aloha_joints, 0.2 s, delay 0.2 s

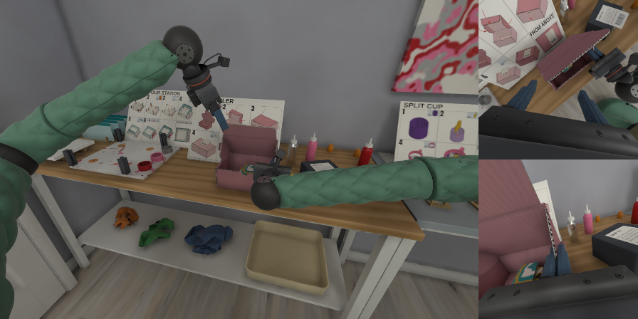R joints 95 25 -104 121 4 -96 104, 775 51 109, 100 -2 -9, -2 -100 -1, 2. L joints 90 55 -59 119 87 -94 8, 707 229 271, 42 -22 -88, -77 -61 -21, 80. Torso joints 480. Base. Camera 150 25 447, 86 21 -47, 24 -97 0
[1.564, 0.954, -1.026, 2.070, 1.526, -1.646, 0.142, 0.73, 1.653, 0.428, -1.815, 2.112, 0.062, -1.682, 1.816, 0.02, 0.480, 0.000, 0.000, 0.000]

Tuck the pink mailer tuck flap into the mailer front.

[1.576, 0.804, -1.045, 1.836, 1.738, -1.755, -0.304, 0.73, 1.651, 0.428, -1.814, 2.112, 0.063, -1.682, 1.820, 0.00, 0.481, 0.000, 0.000, 0.000]
